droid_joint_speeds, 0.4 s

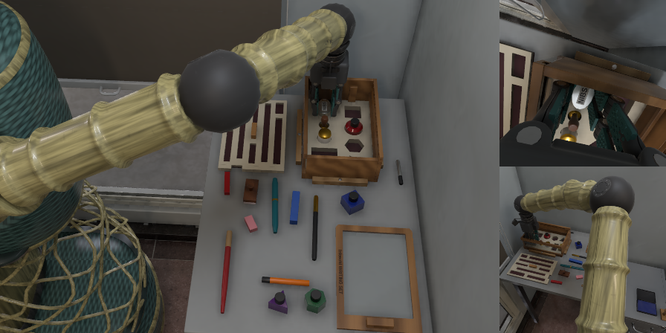R joints 119 1 55 85 -54 -63 -21, 742 185 40, 0 0 -100, 100 -6 0, 30. Torso joints 480. Camera 592 -820 1074, -2 62 -78, 100 1 -1

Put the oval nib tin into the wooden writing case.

[0.00, 0.00, 0.00, 0.01, 0.00, 0.00, 0.00, 0.60, 0.000]
